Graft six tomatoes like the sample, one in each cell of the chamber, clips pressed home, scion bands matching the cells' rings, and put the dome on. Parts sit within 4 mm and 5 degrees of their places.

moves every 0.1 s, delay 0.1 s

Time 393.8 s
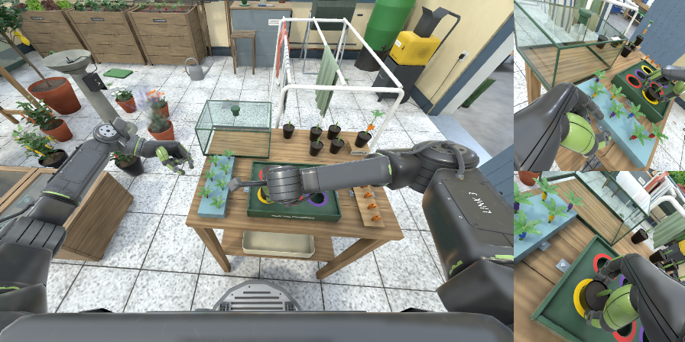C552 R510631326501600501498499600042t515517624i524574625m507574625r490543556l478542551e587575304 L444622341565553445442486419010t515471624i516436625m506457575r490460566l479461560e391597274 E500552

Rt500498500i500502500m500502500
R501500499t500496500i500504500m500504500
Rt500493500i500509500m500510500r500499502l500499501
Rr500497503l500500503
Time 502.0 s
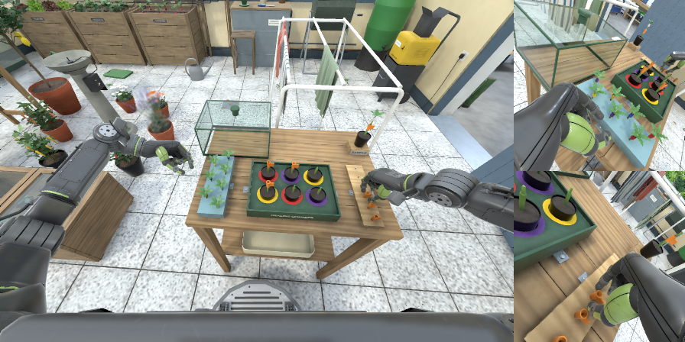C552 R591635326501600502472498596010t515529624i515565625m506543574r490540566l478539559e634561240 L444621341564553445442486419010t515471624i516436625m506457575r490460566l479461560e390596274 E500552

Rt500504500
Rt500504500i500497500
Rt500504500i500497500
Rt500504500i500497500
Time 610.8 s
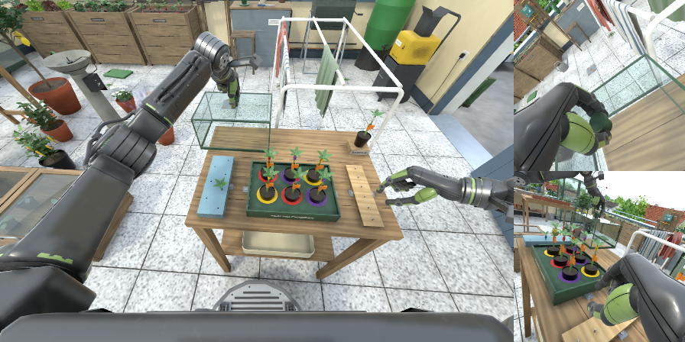C552 R587613311444583502447462576010t515529624i515565625m506543574r490540566l479539559e634554226 L481594396500600503493503400018t515471624i524438626m506438625r490460560l479460554e435571310 E500552

L500452498l500499498
L500452498
L503454494r499499498
L509458486
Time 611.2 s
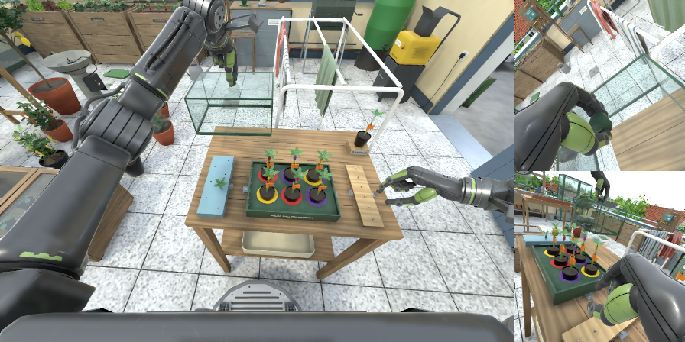C552 R587613311444583502447462576010t515529624i515565625m506543574r490540566l479539559e634554226 L481574396500600503493503400018t515471624i524438626m507438625r490459558l479459552e438559312 E500552

L515467477r500499499l500499499e504484500
L521479469e500493500
L524490464r500498499
L526497462
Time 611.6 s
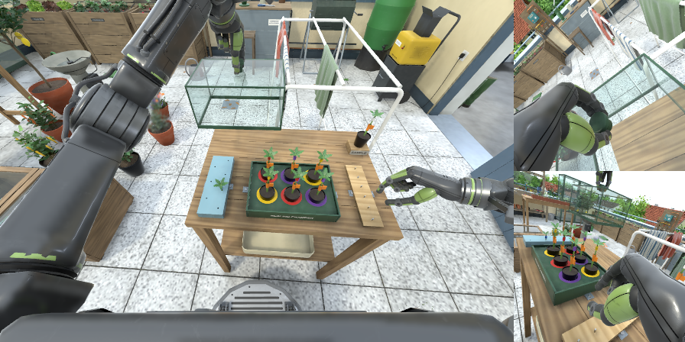C552 R587614311444583502447462576010t515529624i515565625m506543574r490540566l479539559e634554226 L489563386500600504493504400018t515471624i524438625m507439625r490458556l478458551e440553312 E500552

L526498463e501499500
L527498462e497489499
L526498462499500499500e494480498
L527498462499501499500e499478498
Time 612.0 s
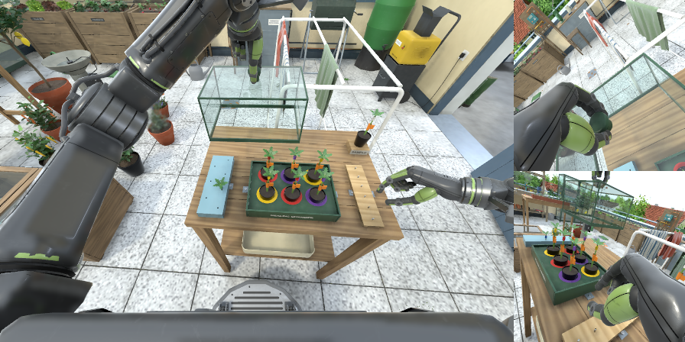C552 R587613311444583502447462576010t515529624i515565625m506543574r490540566l479539559e633554226 L501562370500600504493504400018t515471624i524438625m507439625r490457556l478458551e439553312 E500552

L526499463e501474497
L527499463e505473496
L527498462e510475496
L527498462e514479496
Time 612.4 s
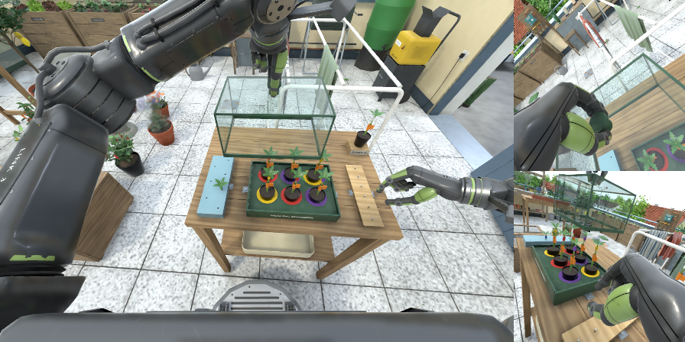C552 R587613311444583502447462576010t515529624i515565625m506543574r490540566l479539559e634554226 L512563354501600503492503400018t515471624i524438625m507439625r490457556l478458551e438542311 E500552

L526498462e516478495
L526498463e519478494
L524498466e520484495
L519498472e516484494
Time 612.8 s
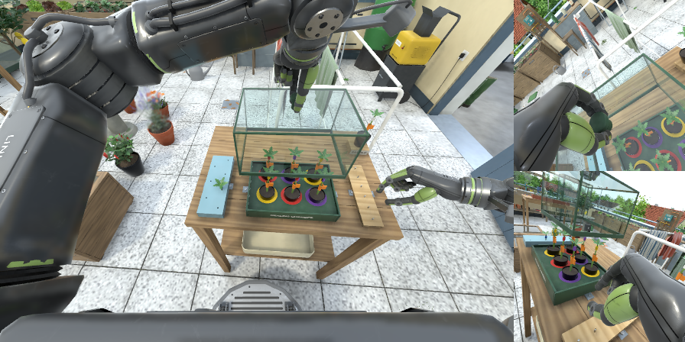C552 R587613311444583502447462576010t515529624i515565625m506543574r490540566l479539559e633554226 L524563339500600503492503400018t515471624i524438625m507439625r490457556l478458551e445533309 E500552

L511498482e510485494
L503498492
hold
hold
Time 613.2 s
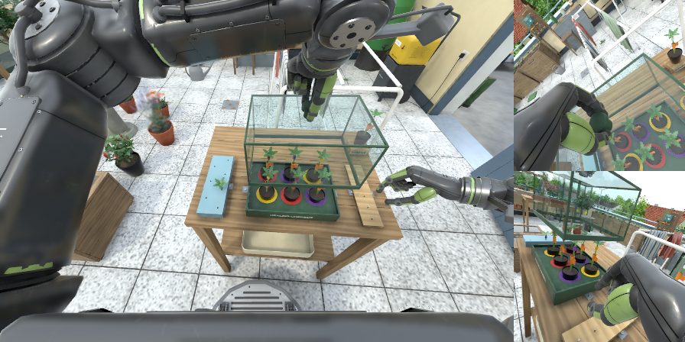C552 R587613311444583502447462576010t515529624i515565625m506543574r490540566l479539559e633554226 L528563333500600503492503400018t515471624i524438625m507439625r490457556l478458551e449528307 E500552

hold
L500506499502501500500
L500514499503501502500
L499522499503500502500
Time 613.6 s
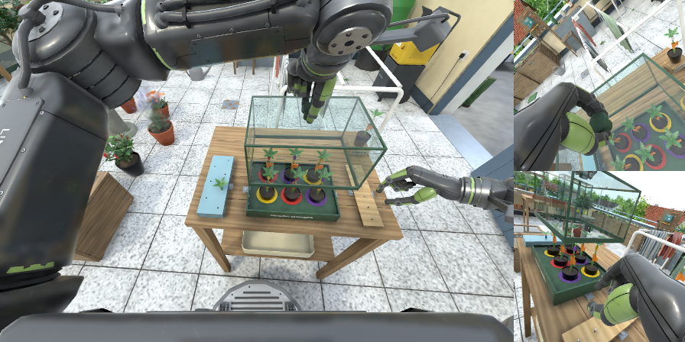C552 R587613311444583502447462576010t515529624i515565625m506543574r490540566l479539559e633554226 L528565333500600504492504400018t515471624i524438625m507439625r490457556l478458551e449528307 E500552

L498527499
L498529498500500500500
L498529498
L499528499499500501500
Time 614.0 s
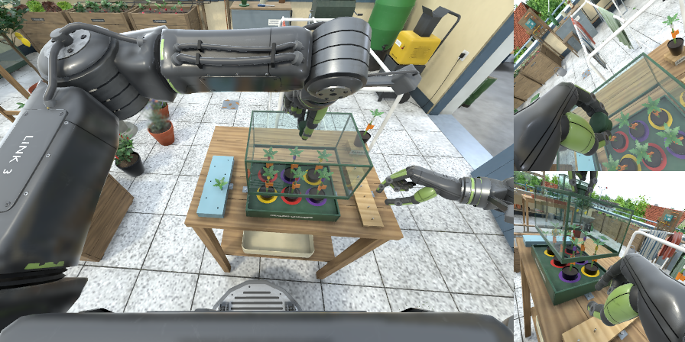C552 R587613311444583502447462576010t515529624i515565625m506543574r490540566l479539559e633554226 L528577333498600506492506401018t515471624i524438625m507439625r490457556l478458551e449534309 E500552

L499526499498500502500e506510502
L500522499497500502500
L499518499497500502500t502487496m499506497
L499510499
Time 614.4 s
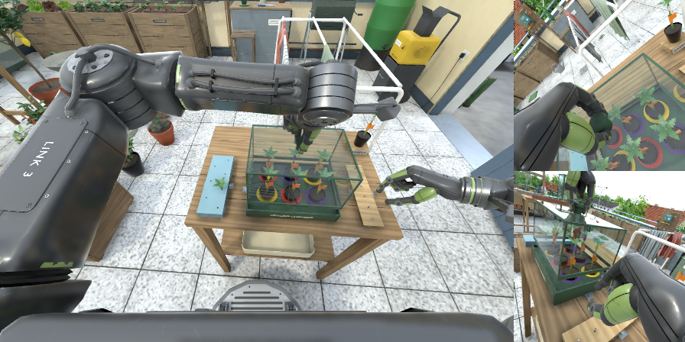C552 R587613311444583502447462576010t515529624i515565625m506543574r490540566l479539559e633554226 L528588333496600502492502400018t515471624i524438625m507439625r490457556l478458551e450539310 E500552

hold
L499498499
hold
L499499499
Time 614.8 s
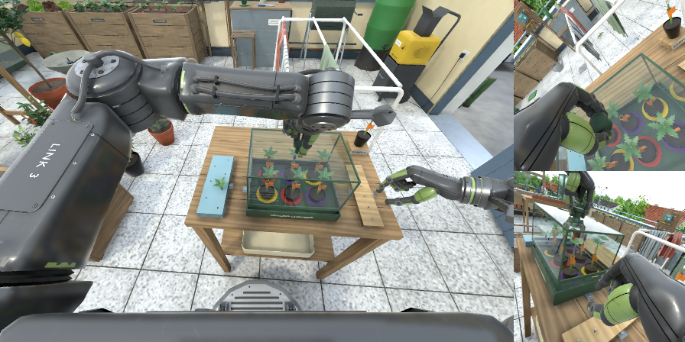C552 R587613311444583502447462576010t515529624i515565625m506543574r490540566l479539559e633554226 L528590333495600502492501400018t516471624i524438625m506439625r490457556l478458551e450541311 E500552

L499501499499502500500
L499504500498503501500
L500506501
L502506502
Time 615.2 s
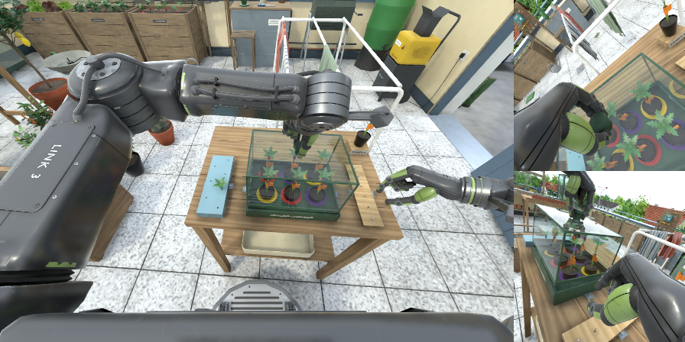C552 R587613311444583502447462576010t515529624i515565625m506543574r490540566l479539559e633554226 L528592333494600500489499401018t516471624i524438625m506439625r490457556l478458551e450542311 E500552

L505503503
L506501504501500499500
L501502500503500498500
L495504495504500497500
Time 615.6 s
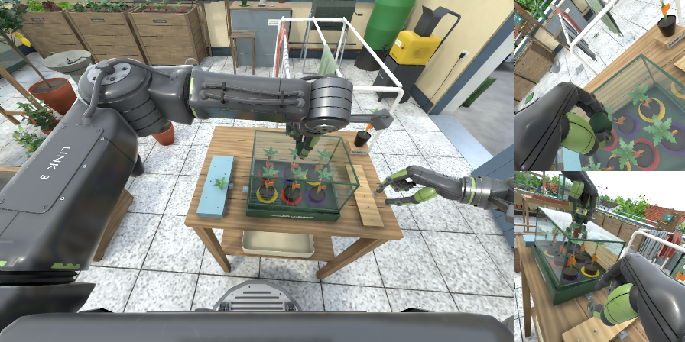C552 R587613311444583502447462576010t515529624i515565625m506543574r490540566l479539559e633554226 L531594335495600501489500401018t515471624i523438625m506439624r490457556l478458551e452543311 E500552

L493505493503500497500
L493504493502500498500
L495501495
L497499497
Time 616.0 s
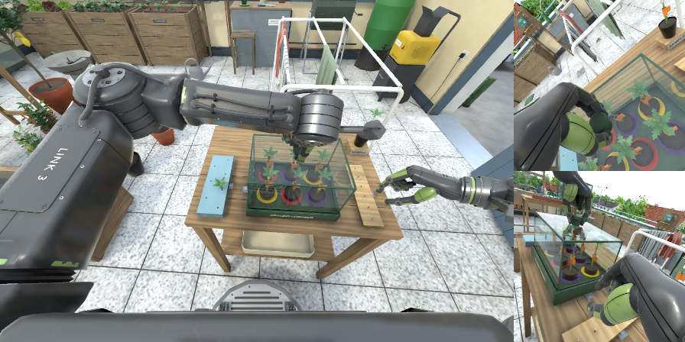C552 R587613311444583502447462576010t515529624i515565625m506543574r490540566l479539559e633554226 L528597332498600505489504401018t516471624i523438625m506439624r490457556l478458551e449545311 E500552

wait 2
L499499499t500490498i499506498m500503499
Lt500497499i500502499m500501499
Lt500501500i500499500m500499500
Lt500503500i500497500m500497500
Lt500505500i500495500m500495500
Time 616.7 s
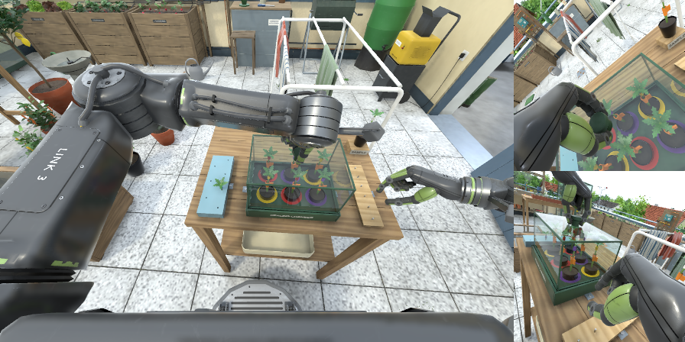C552 R587613311444583502447462576010t515529624i515565625m506543574r490540566l479539559e633554226 L528597332498600505489504401020t516472624i524437625m506438625r490457556l478458551e449545312 E500552

Lt500518500i500481500m500481500r500502504l500502504
Lt500524500i500475500m500474501r500501504l500501503
Lt500519500i500480500r500502507l501502506
Lt499514499r500500504
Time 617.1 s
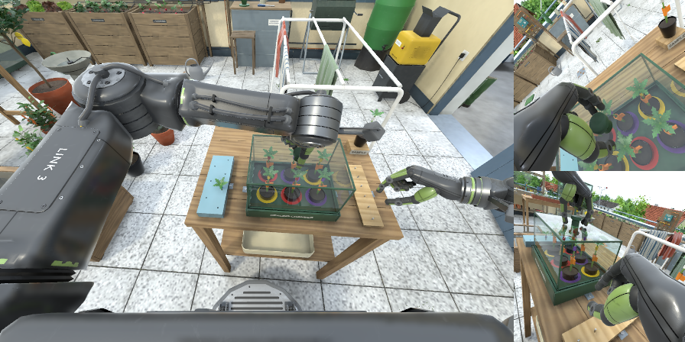C552 R587613311444583502447462576010t515529624i515565625m506543574r490540566l479539559e633554226 L528597332498600505489504401059t516490624i524416626m506417625r490458559l478460554e449545312 E500552

Lt499506500r500500504l500500503
Lt500501500m501499500r500500502l500500502
Lt500497501r500500502l500500502
L499497499
L499488499t500496500r500500502
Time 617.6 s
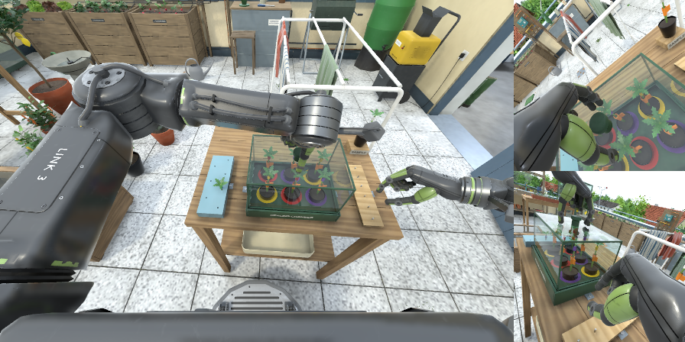C552 R587613311444583502447462576010t515529624i515565625m506543574r490540566l479539559e633554226 L528597332498600505489504401073t515498624i524411625m506410626r490459564l478461558e449545312 E500552

L498478499t500498500r500501501
L497470498r500501501e499483497
L493468496t500501500e495480496
L479474490
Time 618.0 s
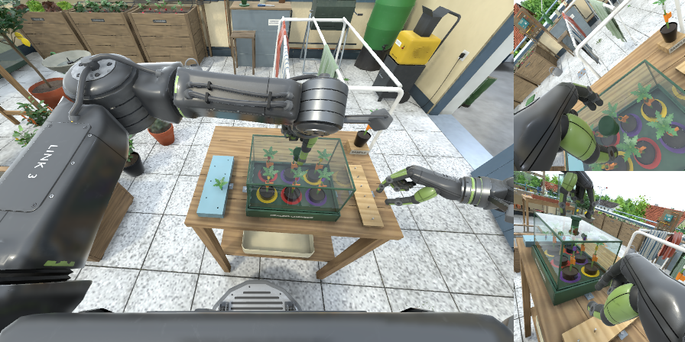C552 R587613311444583502447462576010t515529624i515565625m506543574r490540566l479539559e633554226 L528589332498600505489504401070t515495624i524411625m507410626r490459566l478461559e448541311 E500552

L465485484
L457492481
L454497479
L454499479e460497492
